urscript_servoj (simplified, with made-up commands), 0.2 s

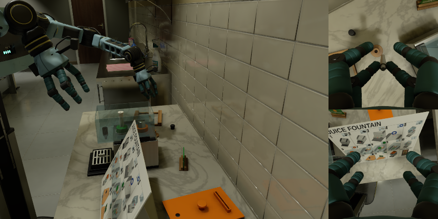R joints 89 79 -80 128 -102 76 -49, 472 -270 1209, 45 9 -89, 17 -99 -1, 69, tips 19 -42 131, 19 43 131, -19 43 131, -19 -43 131. L joints 57 60 -72 91 -117 57 -65, 572 325 1015, 40 -5 -91, -15 -99 -1, 29, tips 18 23 131, 19 -23 131, -19 -12 132, -19 12 132. Torso joints 873. Base. Camera 782 -868 1423, -11 92 -38, 99 12 -1
right: servoj([1.5534, 1.3763, -1.3960, 2.2335, -1.7813, 1.3200, -0.8583])
right: rq_move(98)
right: set_thumb([0.019, -0.042, 0.131])
right: set_index([0.019, 0.043, 0.131])
right: set_middle([-0.019, 0.043, 0.131])
right: set_ring([-0.019, -0.043, 0.131])
left: servoj([0.9992, 1.0537, -1.2608, 1.5910, -2.0354, 0.9987, -1.1293])
left: rq_move(188)
left: set_thumb([0.018, 0.023, 0.131])
left: set_index([0.019, -0.023, 0.131])
left: set_middle([-0.019, -0.012, 0.132])
left: set_ring([-0.019, 0.012, 0.132])
set_torso([0.873])
set_base([0.000, 0.000, 0.0000])

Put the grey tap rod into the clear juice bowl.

right: rq_move(99)
left: servoj([1.0619, 1.1258, -1.2216, 1.7848, -1.9652, 1.1118, -1.1694])
left: rq_move(187)
left: set_index([0.019, -0.022, 0.131])
left: set_middle([-0.019, 0.003, 0.126])
left: set_ring([-0.019, -0.003, 0.126])
